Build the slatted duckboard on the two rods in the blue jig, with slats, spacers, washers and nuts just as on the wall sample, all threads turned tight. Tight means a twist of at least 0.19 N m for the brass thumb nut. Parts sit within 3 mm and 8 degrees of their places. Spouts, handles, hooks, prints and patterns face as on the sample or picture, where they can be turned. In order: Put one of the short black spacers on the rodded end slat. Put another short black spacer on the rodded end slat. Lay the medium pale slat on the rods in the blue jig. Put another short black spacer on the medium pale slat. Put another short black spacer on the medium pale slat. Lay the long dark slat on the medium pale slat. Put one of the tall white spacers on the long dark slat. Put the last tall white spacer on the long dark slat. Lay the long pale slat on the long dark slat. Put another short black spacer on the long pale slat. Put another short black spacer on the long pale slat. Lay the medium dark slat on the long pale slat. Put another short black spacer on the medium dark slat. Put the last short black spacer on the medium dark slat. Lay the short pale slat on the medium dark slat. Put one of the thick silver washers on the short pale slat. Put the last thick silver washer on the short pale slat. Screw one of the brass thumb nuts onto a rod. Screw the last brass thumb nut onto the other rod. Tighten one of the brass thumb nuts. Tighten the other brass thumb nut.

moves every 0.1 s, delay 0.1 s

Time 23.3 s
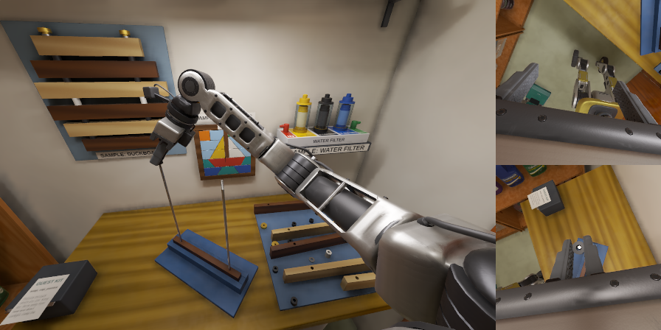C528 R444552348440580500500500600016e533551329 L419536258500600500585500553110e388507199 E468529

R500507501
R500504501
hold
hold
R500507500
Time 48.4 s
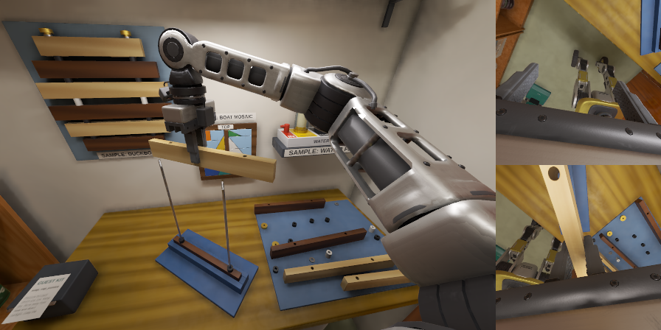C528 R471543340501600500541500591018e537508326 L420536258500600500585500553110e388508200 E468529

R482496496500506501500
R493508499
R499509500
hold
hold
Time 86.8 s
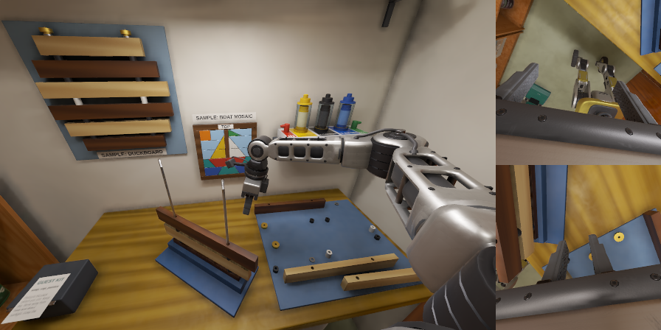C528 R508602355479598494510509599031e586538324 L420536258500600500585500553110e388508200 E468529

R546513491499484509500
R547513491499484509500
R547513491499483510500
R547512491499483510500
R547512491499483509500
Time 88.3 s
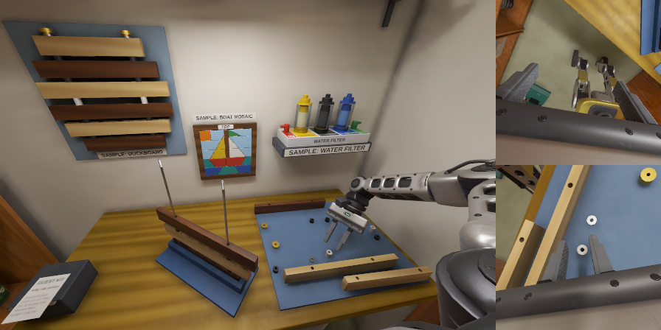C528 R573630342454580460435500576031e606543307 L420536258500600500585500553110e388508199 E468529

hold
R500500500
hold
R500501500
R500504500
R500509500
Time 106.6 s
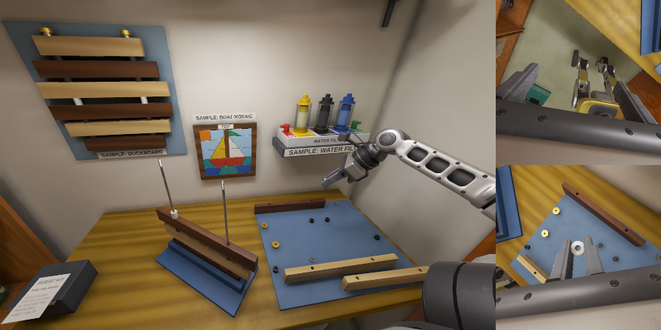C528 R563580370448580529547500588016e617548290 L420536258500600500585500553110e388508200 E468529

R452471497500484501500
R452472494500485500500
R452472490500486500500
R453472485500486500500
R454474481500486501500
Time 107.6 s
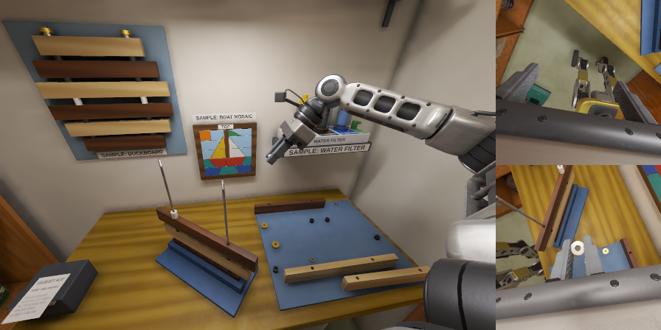C528 R514552352440580498497500600016e602524310 L420536258500600500585500553110e388508200 E468529

R464481461500490500500
R465481460500490500500e484479508
R466483460500490500500e482476507
R469489464500491500500
R474497470499493501500
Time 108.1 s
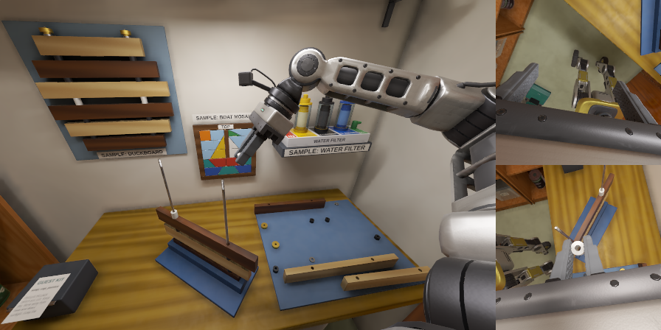C528 R495542330442580488478499598016e593513315 L420536258500600500585500553110e388508200 E468529

R484506481499496501500
R494512492
R499509499500499500500
R500504501
R500500500
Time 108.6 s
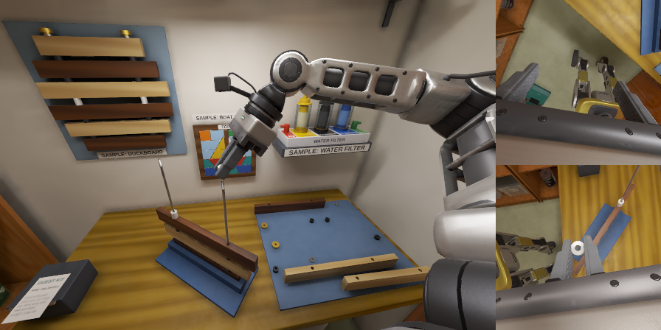C528 R489545323442580484473500596016e591512316 L420536258500600500585500553110e388508200 E468529

hold
hold
hold
R500504501
R500509501
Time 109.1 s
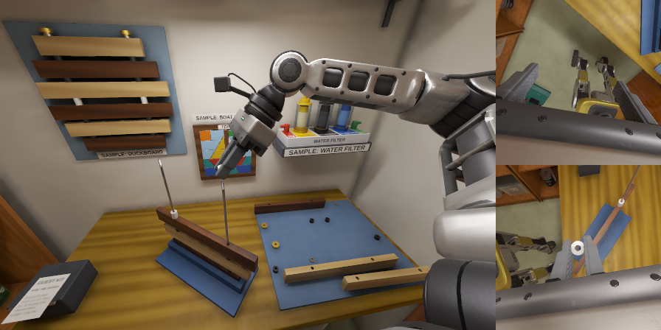C528 R489546323442580484473500596016e591513316 L420536258500600500585500553110e388508200 E468529

R500512500
R500512500
R501512500
R500511500
R500510500
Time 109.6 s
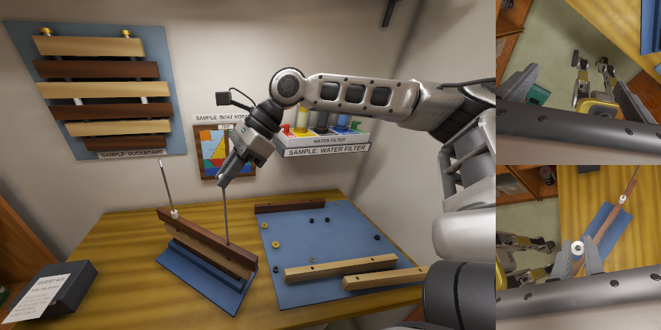C528 R489552323442580484473500596016e591515317 L420536258500600500585500553110e388508200 E468529

R501509500
hold
R500504500
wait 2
R501501500
R501498500e499495499
hold
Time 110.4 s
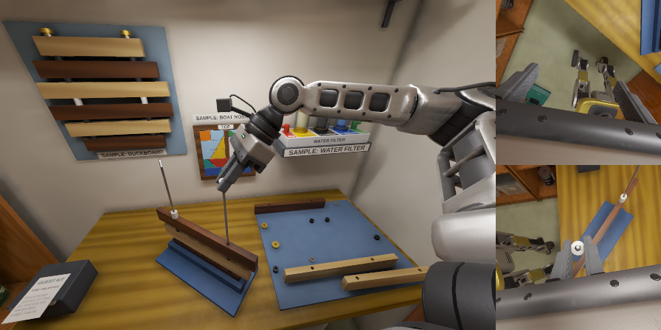C528 R489554324442580484473500596016e592515317 L420536258500600500585500553110e388508200 E468529

R501498501
R501501501
R500502500
R500503500
R500504500
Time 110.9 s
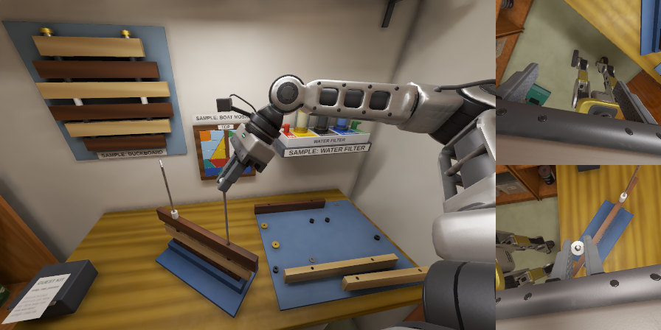C528 R489554324442580484473500596016e592515317 L420536258500600500585500553110e388508200 E468529

hold
hold
R500501500
R500498500
hold
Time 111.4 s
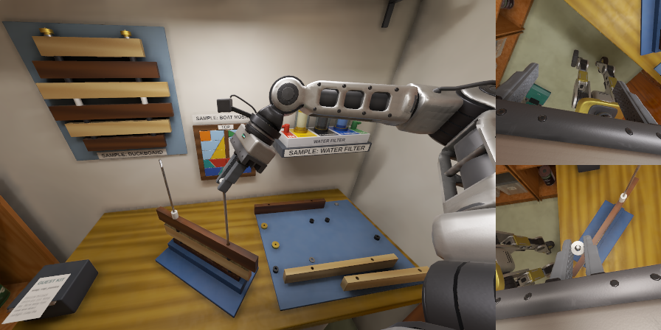C528 R490554324442580484473500596016e592515317 L420536258500600500585500553110e388508199 E468529

R499498500
R499501500
R499503500
R500504500
R500504500
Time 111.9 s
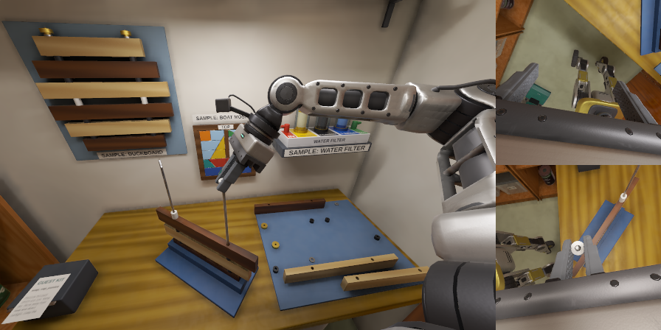C528 R489554324442580484473500596016e591515317 L420536258500600500585500553110e388508200 E468529

hold
hold
R501501500
R501498500
hold
R500498499
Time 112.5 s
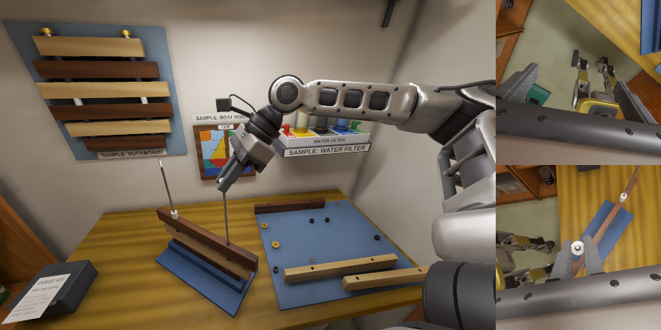C528 R489553324442580484473500596016e591515317 L420536258500600500585500553110e388508199 E468529

R500501499
R501503500
R501504500
R500504500
hold
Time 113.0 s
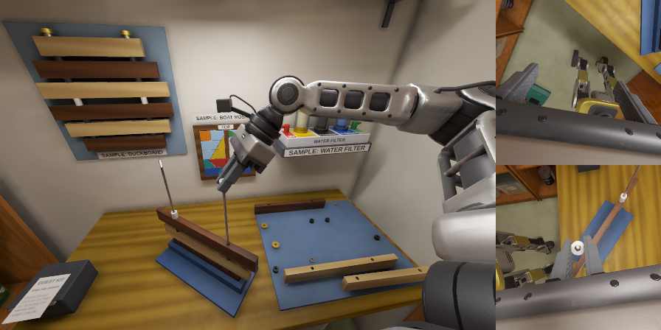C528 R489554324442580484473500596016e592516317 L420536258500600500585500553110e388508200 E468529

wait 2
R500501500
R500498500
hold
R499498500
R499501500
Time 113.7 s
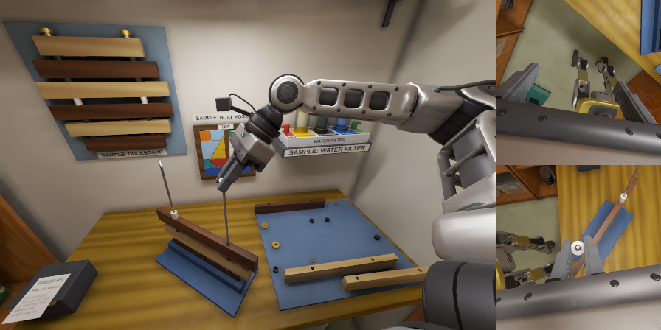C528 R489553323442580484473500596016e591515317 L420536258500600500585500553110e388508200 E468529

R500503500
R500504500
R500503500
R500502500
hold
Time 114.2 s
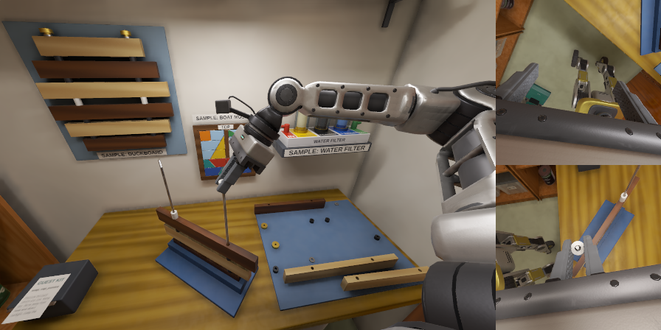C528 R489555323442580484473500596016e591516317 L420536258500600500585500553110e388508200 E468529

hold
R500508500
R500517500
R500531500e501506501
R500541500e500508502
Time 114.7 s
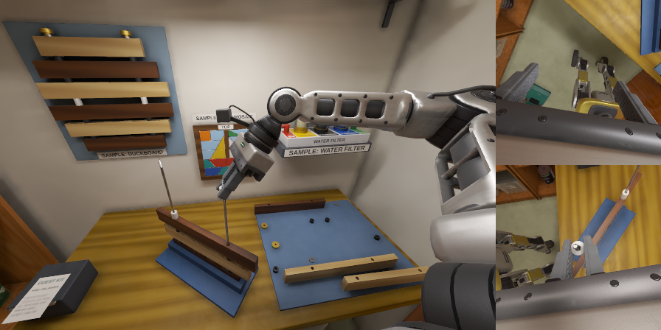C528 R489562323442580484473500596016e592517318 L420536258500600500585500553110e388508200 E468529

R500547500e499511504
R500549500e498516506
R501549500e496520507
R501548500
R500542501
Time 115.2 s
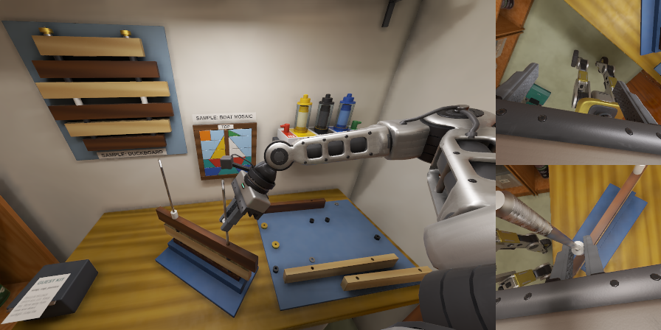C528 R489588323442580483473500596016e590526321 L420536258500600500585500553110e388508200 E468529

R500534501e495515505
R500523500
R501513500
R500505500
R500502500
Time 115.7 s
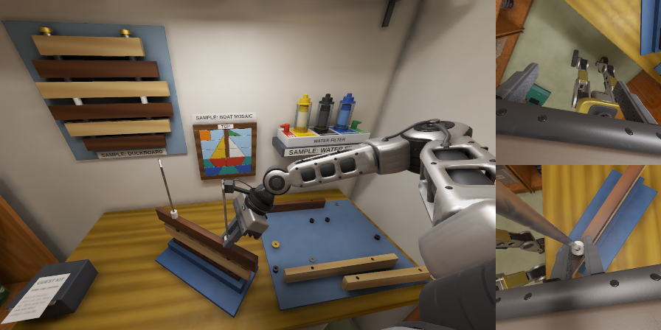C528 R489599323442580484473500596016e588530322 L420536258500600500585500553110e388508200 E468529

hold
hold
R500500500500500500515
hold
hold
hold
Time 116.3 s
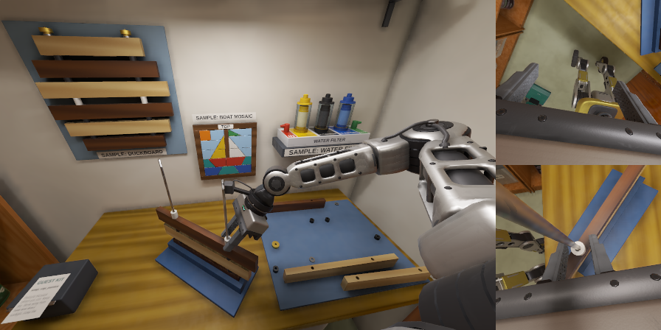C528 R489599323442580484473500596031e588530322 L420536258500600500585500553110e388508200 E468529

R501499500
R507498502
R515496504
R529494506500501499500
R541494508501501497500
R548501506502501493500
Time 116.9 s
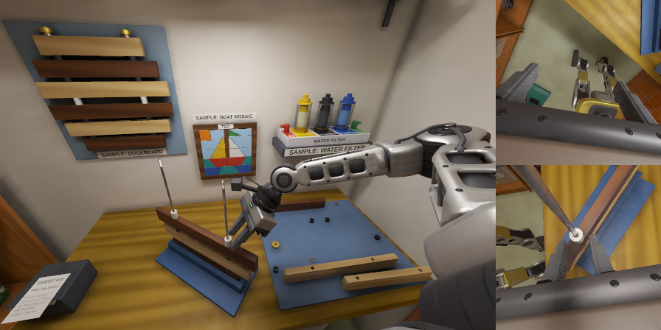C528 R498597326443581484474500597031e599533315 L420536258500600500585500553110e388508200 E468529

R550509503502502489500
R552514502502502487500
R553515502502502486500
R553515501503503486500
R553514501503503486500
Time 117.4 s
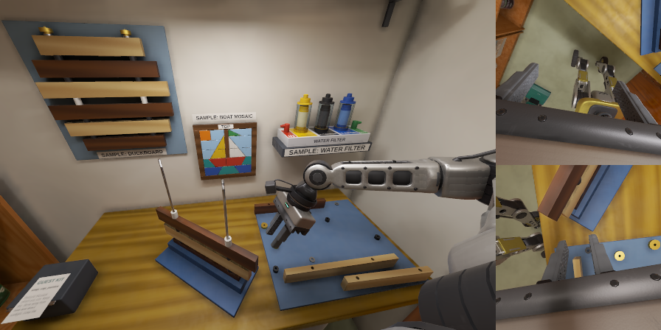C528 R526602328460591490477501597031e612538300 L420536258500600500585500553110e388508200 E468529

R553514501503503486500
R553514501502502486500e514511472
R553514501502502486500e512510473
R553514502503503486500e510508474
R553515501503503486500e509504475
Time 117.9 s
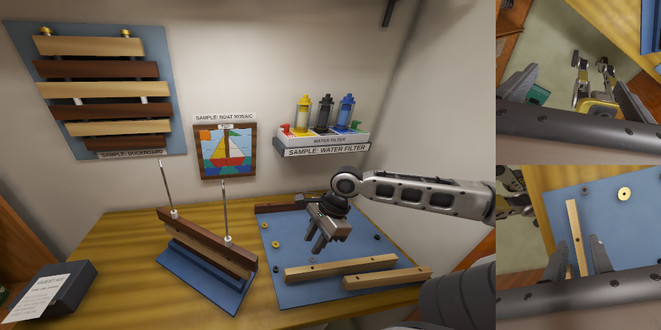C528 R554610328483599496482501598031e620544285 L420536258500600500585500553110e388508200 E468529

R549517501502502487500e507504479
R535527501502502491500
R520535501501501495500
R509532501e498489512
R502521501500500499500e497488514
